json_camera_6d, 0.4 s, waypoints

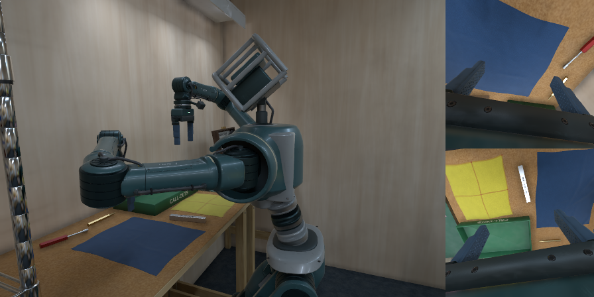R -150 -33 1041, 2 99 14, -29 14 -95, 110. L -345 174 857, -6 95 30, -94 -15 30, 110. Base. Camera 434, -2 -99 -14
{"right": {"position": [-0.150, -0.033, 1.041], "rotation": [0.958, 0.024, -0.287, -0.287, 0.142, -0.947], "gripper": 0.110}, "left": {"position": [-0.345, 0.174, 0.857], "rotation": [-0.330, 0.267, -0.905, -0.942, -0.149, 0.300], "gripper": 0.110}, "base": [0.000, 0.000, 0.000]}

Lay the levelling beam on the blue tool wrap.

{"right": {"position": [-0.150, -0.034, 1.040], "rotation": [0.958, 0.025, -0.287, -0.287, 0.143, -0.947], "gripper": 0.110}, "left": {"position": [-0.345, 0.174, 0.856], "rotation": [-0.331, 0.268, -0.905, -0.942, -0.150, 0.300], "gripper": 0.110}, "base": [0.037, -0.027, 0.028]}
